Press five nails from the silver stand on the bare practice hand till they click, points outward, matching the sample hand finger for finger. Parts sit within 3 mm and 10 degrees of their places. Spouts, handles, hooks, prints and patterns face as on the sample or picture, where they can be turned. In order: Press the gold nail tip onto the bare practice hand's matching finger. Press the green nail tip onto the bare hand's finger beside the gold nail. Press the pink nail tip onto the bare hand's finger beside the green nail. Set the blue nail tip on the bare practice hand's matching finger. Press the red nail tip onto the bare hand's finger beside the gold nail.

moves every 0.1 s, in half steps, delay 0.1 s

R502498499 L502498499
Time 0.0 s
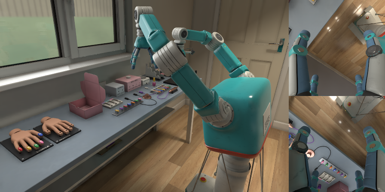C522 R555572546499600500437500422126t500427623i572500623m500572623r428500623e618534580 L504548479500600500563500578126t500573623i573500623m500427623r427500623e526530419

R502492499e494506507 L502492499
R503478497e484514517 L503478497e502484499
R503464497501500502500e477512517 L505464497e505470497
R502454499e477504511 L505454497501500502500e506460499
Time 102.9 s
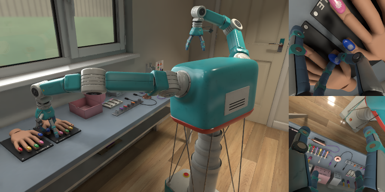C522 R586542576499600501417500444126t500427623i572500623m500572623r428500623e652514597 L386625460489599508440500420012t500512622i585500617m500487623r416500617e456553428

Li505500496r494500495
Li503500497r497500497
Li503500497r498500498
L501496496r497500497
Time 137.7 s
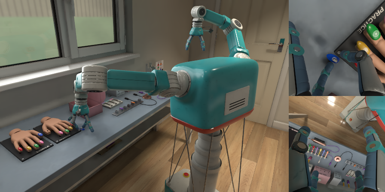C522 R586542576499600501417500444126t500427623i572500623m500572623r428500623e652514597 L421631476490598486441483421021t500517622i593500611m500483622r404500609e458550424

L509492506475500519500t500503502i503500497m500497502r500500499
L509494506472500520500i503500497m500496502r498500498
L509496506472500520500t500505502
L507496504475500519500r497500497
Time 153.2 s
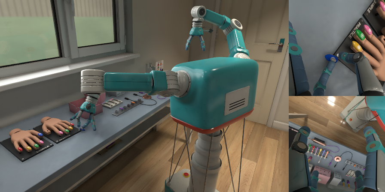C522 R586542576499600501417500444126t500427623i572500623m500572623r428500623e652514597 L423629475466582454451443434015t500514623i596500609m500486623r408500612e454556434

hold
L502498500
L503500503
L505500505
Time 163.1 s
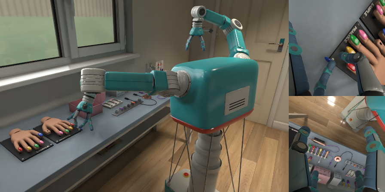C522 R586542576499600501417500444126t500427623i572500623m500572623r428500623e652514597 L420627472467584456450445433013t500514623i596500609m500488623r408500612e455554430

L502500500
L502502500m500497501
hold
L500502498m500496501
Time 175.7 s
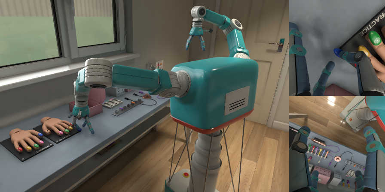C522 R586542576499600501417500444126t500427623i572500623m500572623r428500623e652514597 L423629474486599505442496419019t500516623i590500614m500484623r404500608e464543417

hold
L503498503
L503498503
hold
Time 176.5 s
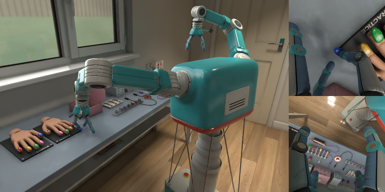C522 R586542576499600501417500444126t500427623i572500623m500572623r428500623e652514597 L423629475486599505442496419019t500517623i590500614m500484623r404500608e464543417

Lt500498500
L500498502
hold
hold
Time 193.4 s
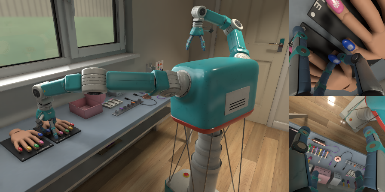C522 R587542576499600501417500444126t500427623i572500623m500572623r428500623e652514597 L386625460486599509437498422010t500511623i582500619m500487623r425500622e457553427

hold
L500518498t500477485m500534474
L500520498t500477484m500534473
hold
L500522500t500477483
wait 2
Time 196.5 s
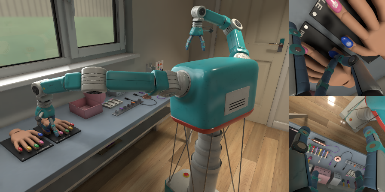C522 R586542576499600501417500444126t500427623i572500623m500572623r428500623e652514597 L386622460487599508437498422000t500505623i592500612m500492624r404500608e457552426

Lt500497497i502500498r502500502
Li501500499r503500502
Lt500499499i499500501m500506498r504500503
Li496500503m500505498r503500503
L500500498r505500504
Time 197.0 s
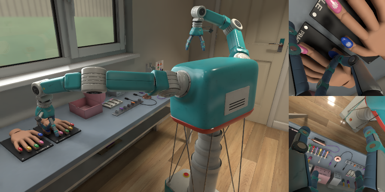C522 R586542576499600501417500444126t500427623i572500623m500572623r428500623e652514597 L386623460487599508437498422000t500505622i594500611m500496623r407500611e457552426

L500508498i497500502m500504498r505500504
L500514498i497500502r503500502
L500520498t500498499i497500502r502500501
L499524498r501500501
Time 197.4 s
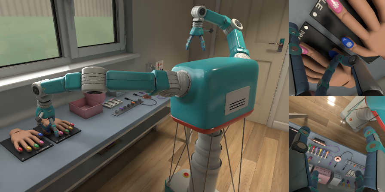C522 R587542576499600501417500444126t500427623i572500623m500572623r428500623e652514597 L386623460487599509437499422000t500506623i589500614m500497622r411500615e457552426

L499524498m500502499r502500501
L499526498t500489493m500513492r501500501
Lt500486491i498500501m500517488
Lt500485490i497500502m500518487r502500501
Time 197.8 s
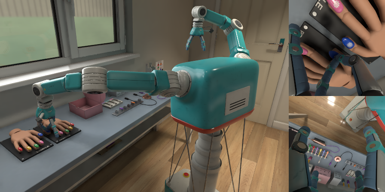C522 R587542576499600501417499444126t500427623i572500623m500572623r428500623e652514597 L386623460486599509437498422000t500507623i587500616m500498620r413500616e457552426

Lt500485490i497500502m500519487r502500501
Lt500485491i497500502m500517489
Lt500502501i511500491m500496505r489500492
L501520502497500497500t500496498i511500492m500501500r490500492
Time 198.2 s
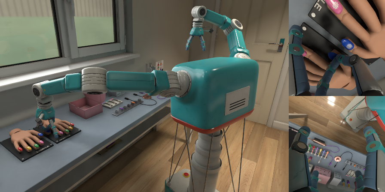C522 R587542576499600501417500444126t500427623i572500623m500572623r428500623e652514597 L386624460486599509437498422000t500507622i584500617m500500619r415500617e457553426

L501520502490500498500t500494497i508500495m500502499r494500495
L501522504482502498500i501500500r501500500
L501524506476502498500i497500502m500501500r502500502
L501524504480500497500t500492496i498500502m500502500
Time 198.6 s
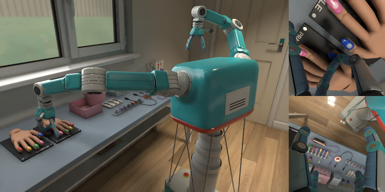C522 R587542576499600501417500444126t500427623i572500623m500572623r428500623e652514597 L386624460486599502437493422000t500508623i594500611m500501618r407500611e456553428

L501524504486500497500t500491495m500503499r502500502
Lt500490495i497500502m500504498r504500503
Lt500489494i499500501m500505497r503500502
Lt500488494m500506497r503500502
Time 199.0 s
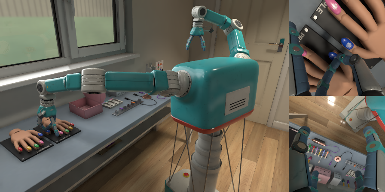C522 R587542576499600501417500444126t500427623i572500623m500572623r428500623e652514597 L386624460486599492438485423000t500508623i591500613m500501618r410500613e455555431

Lt500487493i498500501m500508496r503500502
Li499500501m500509495r503500502
L501518502t500486492m500510494r503500502
L500512500t500485491i498500501m500511493
L500508500t500484490i499500501m500512492r502500501
L502502500t500484490m500513491r502500501
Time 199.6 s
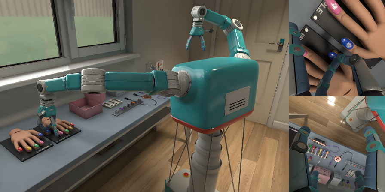C522 R587542576499600501417500444126t500427623i572500623m500572623r428500623e652514597 L386624460486599491438485423000t500508623i589500614m500501618r414500617e455554431

L502496500t500483489i498500502m500514489r503500501
L501492502t500482489i499500501m500516488r502500501
L501490502t500482488m500517487r502500501
L501490502t500481488m500518486r502500501
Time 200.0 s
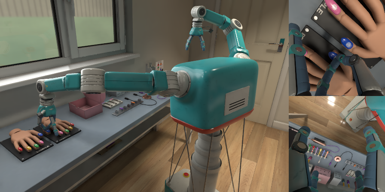C522 R586542576499600501417500444126t500427623i572500623m500572623r428500623e652514597 L386624460487599491437485424000t500507623i588500616m500500619r418500618e455554431

Lt500481486i499500500m500519484r502500502
L500496500t500480486i499500501m500520483r502500502
Lt500479485i499500501m500521482r502500502
Lt500479484i496500502m500522481r502500501
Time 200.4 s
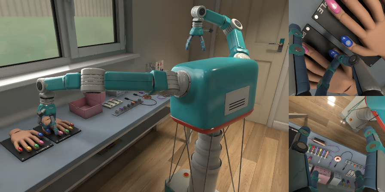C522 R586542576499600501417500444126t500427623i572500623m500572623r428500623e652514597 L386623461487599491437485424000t500507623i587500616m500500619r419500619e455554431

L500498498i497500502
L501500496t500486490i495500503m500514489r504500502
Lt500493495i497500502m500505496r506500503
L501500496t500500499i499500500m500496502
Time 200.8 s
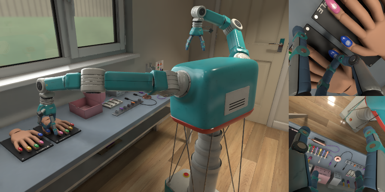C522 R586542576499600501417500444126t500427623i572500623m500572623r428500623e652514597 L386623461487599491437485424000t500507623i582500620m500500619r421500621e455554431

L500504498i505500497m500495502r499500499
L500510498i508500495m500496501r495500497
L500514500i509500494r492500495
L500520498t500492496i508500495m500506497r491500495
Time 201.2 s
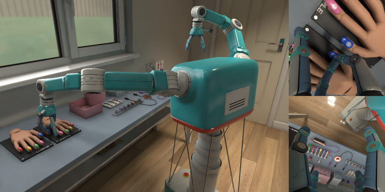C522 R586542576499600501417500444126t500427623i572500623m500572623r428500623e652514597 L386624461487599492437485424000t500508623i582500619m500498619r424500622e455554431

L500526498t500483489m500516489r494500497
L500530498t500477483i502500499m500523481r499500500
L502530500i498500501r505500503
L502530500i497500502m500522482r505500503
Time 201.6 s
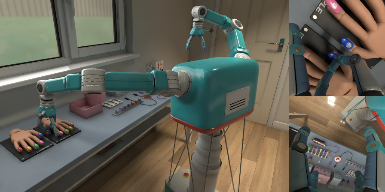C522 R587542576499600501417499444126t500427623i572500623m500572623r428500623e652514597 L386625460486599492438485423000t500507622i589500615m500501616r416500617e455555431

L502528500i497500502
Lr503500501
Lt500477484m500523481
Lr502500501
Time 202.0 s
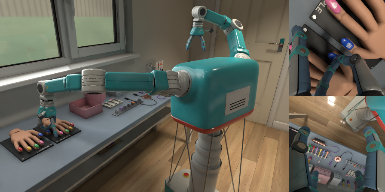C522 R587543576499600500417499444126t500427623i572500623m500572623r428500623e652514597 L386625460486599492438485423000t500507621i583500619m500501617r421500620e455555432

Lr503500501
L502522500
L502514500
L502506500
L502496500i502500499
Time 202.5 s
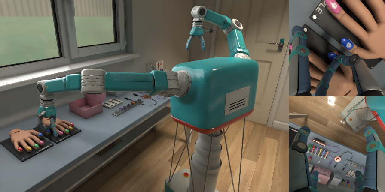C522 R587542576499600501417500444126t500427623i572500623m500572623r428500623e652514597 L386625460486599491438485423000t500506622i583500619m500500618r425500622e455555431

L502486500
L502476500m500524480
L502478499
hold
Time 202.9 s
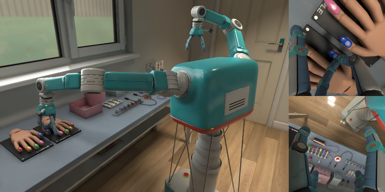C522 R586542576499600501417500444126t500427623i572500623m500572623r428500623e652514597 L386622461487599491437485424000t500507622i585500618m500501618r425500622e455554431

Lm500523479
L500498500
hold
Lt500480485i498500501m500519482r502500501
L500496498t500489490i501500499m500510490r497500499
L500492498t500506497i507500494m500489500r489500494
L500484498t500520501i510500492m500472505r484500491
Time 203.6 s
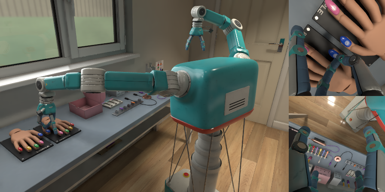C522 R586542576499600501417500444126t500427623i572500623m500572623r428500623e652514597 L386621460487599491437485424000t500507622i583500618m500501618r425500622e455554431

L502474499t500522502i509500493m500470506
L506458499t500516502i507500494m500477505r489500493
L513442499m500490502r492500493
L529430499t500501500i503500498
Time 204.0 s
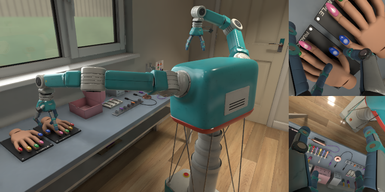C522 R586542576499600501417500444126t500427623i572500623m500572623r428500623e652514597 L386616460487599491437485424040t500528623i593500611m500475622r410500613e456551430

L550422498t500499500
L573420495r498500498
L592422494m500501500r498500498
L602432494r498500498
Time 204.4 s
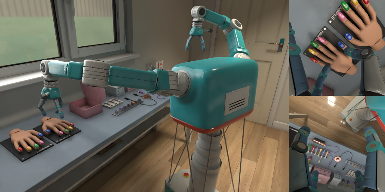C522 R586542576499600501417500444126t500427623i572500623m500572623r428500623e652514597 L397600460487599491437485424043t500528623i597500608m500472623r407500612e462543421

L604446494t500499500
L592462495m500501500r498500498
L575476496r498500498
L549486500r498500498
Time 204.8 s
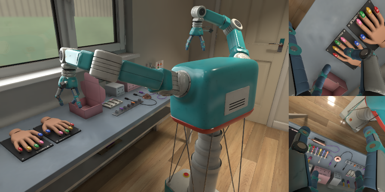C522 R586542576499600500417500444126t500427623i572500623m500572623r428500623e652514597 L418588459486599491437484424041t500527623i596500609m500473623r409500613e473533409

L529494499
L513498499
Lr496500497
hold
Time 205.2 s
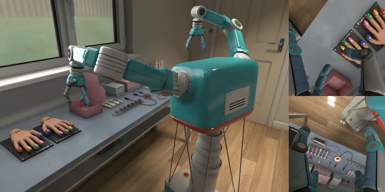C522 R586542576499600501417500444126t500427623i572500623m500572623r428500623e652514597 L426586459487599491437485424041t500527623i596500609m500473623r410500614e477531406

hold
Lr497500497
Lr497500497
Lr497500497
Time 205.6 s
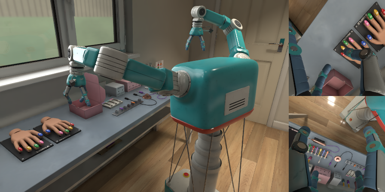C522 R586542576499600501417500444126t500427623i572500623m500572623r428500623e652514597 L426586459487599491437485424041t500527623i596500609m500473623r407500611e477531406

hold
Lr497500497
Lr497500497
hold
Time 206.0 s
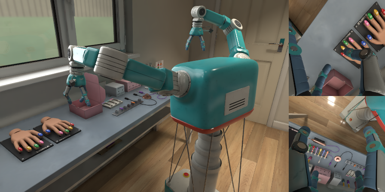C522 R586542576499600501417500444126t500427623i572500623m500572623r428500623e652514597 L426586459487599491437485424041t500527623i596500609m500473623r407500612e477531406

hold
hold
hold
hold
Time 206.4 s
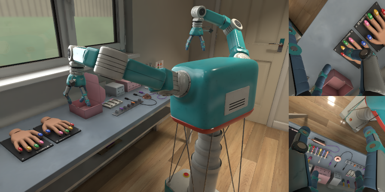C522 R586542576499600501417500444126t500427623i572500623m500572623r428500623e652514597 L426586459487599491437485424041t500527623i596500609m500473623r408500612e477531406

done
